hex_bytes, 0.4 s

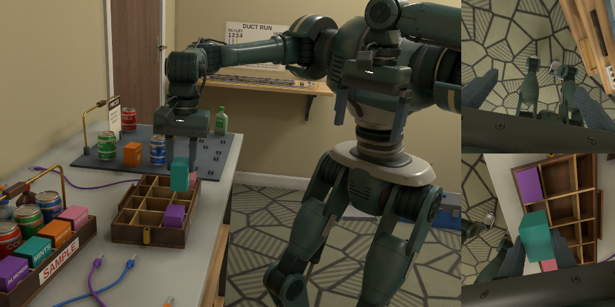R -85 340 819, 0 100 0, -100 0 6, 35. L 274 211 756, 0 100 0, -67 0 75, 110. Base. Camera 1304, 2 35 94, 100 -6 0

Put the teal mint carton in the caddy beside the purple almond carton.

80A7FD93E800800800B3F800800800800800800000800800800
